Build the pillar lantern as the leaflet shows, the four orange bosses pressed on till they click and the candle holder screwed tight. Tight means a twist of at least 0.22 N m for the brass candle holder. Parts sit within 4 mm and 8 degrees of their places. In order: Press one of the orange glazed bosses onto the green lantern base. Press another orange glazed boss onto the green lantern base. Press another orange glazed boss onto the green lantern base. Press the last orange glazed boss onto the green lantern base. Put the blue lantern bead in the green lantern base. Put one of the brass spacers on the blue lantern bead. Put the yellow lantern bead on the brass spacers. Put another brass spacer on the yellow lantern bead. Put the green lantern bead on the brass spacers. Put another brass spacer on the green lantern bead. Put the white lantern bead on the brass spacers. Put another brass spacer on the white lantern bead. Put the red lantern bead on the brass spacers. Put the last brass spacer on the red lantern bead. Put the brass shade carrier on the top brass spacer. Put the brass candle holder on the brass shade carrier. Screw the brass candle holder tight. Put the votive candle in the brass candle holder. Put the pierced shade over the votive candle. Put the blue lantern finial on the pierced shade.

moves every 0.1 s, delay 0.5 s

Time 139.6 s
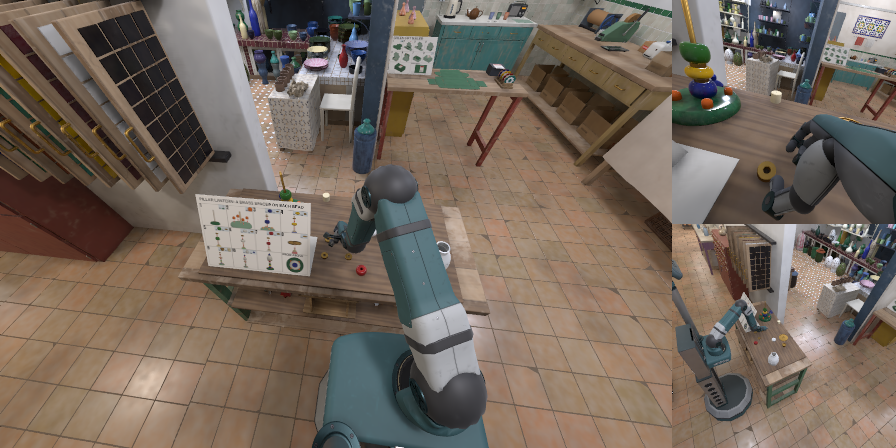C552 R498702389452587514528500596026t516519606i516575608m506544574e526575327 E507552

R492508504500499500500
R490510505500498500500
R491512505
R493512504t501504500i501495500
R496510502
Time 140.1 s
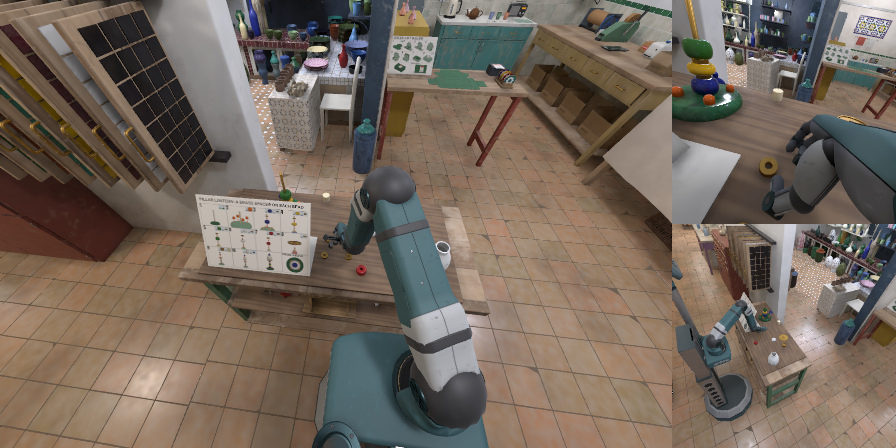C552 R497703389452587514527500596026t516519606i516575608m506544574e526575327 E507552

R498507501i501495500
R499504501t500502500i500495500
Ri500495500
R501500500500500500500t500503500i500495500
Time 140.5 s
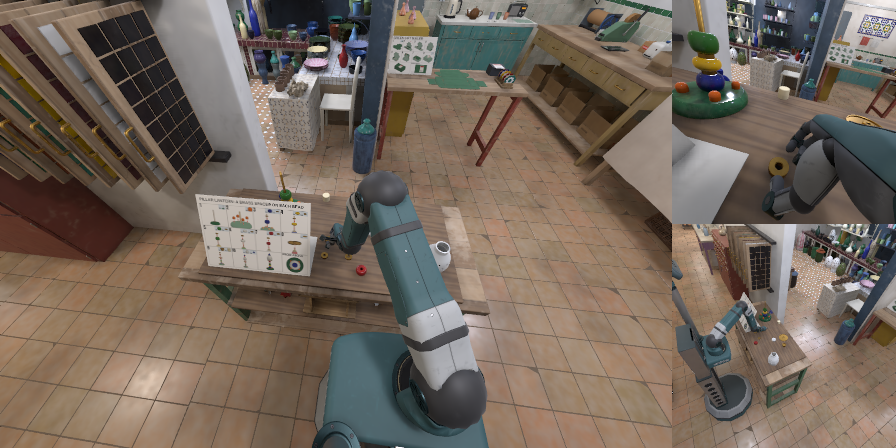C552 R493707391452587513526500597026t516519606i516575608m506544574e523580328 E507552

Rt500504500i501495500
Rt500500499i500499499
Rt500503499i501497498m500499499
Rt500506498i501494497m500500497
